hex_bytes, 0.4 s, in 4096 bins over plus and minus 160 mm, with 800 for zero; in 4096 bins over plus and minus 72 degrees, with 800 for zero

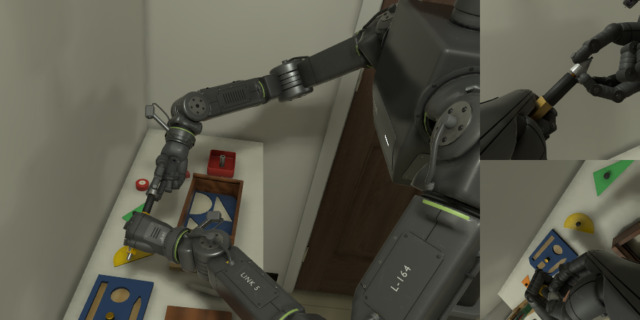R -108 528 621, -12 -2 -99, -15 99 0, 9, tips 13 29 104, 20 50 105, 5 51 104, -9 36 47, -18 35 43. L -141 602 584, -47 69 55, 82 57 0, 17, tips -11 -5 100, 17 -35 53, 4 -35 54, -8 -32 46, -18 -31 47. Base. Camera 1516, 7 57 82, 99 -12 0

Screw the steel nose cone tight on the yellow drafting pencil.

7EA8008027FC9F5B5CFFF800800800800800800800800800800800800800800800800800800800800800C6E800800800800800800800800800800800800800800800800800800
